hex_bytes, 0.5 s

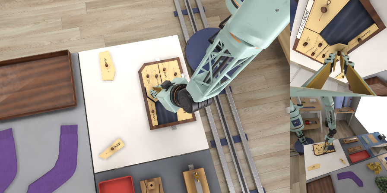R 66 965 303, -34 88 35, -71 1 -70, 13. Base. Camera 1033, 2 96 27, 100 -2 0

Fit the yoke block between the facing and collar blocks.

83780183E803804816FFF800800800
